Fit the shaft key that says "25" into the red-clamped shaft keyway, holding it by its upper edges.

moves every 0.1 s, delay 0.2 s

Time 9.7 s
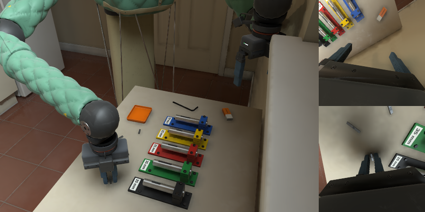C536 R465650367500600500598500520014e375580456 L566597413500600500590500543110e601589525

hold
hold
hold
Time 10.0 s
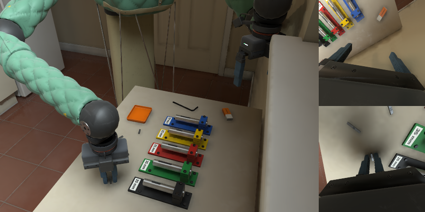C536 R465650367500600501598500520014e375580456 L566597413500600500590500543110e601589525

R501497502
R501496503
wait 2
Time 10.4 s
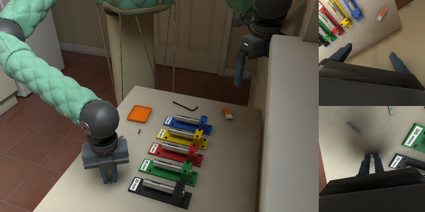C536 R465650368500600501598500520014e374579456 L566597413500600500590500543110e601589525

hold
R500498501499501500485
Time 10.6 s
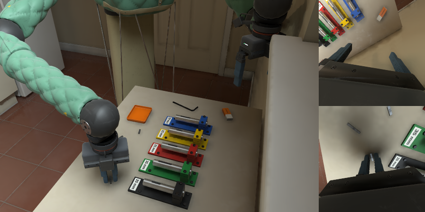C536 R465650368500600501598500520014e374579456 L566597413500600500590500543110e601589525

hold
R500497501500500500500
hold
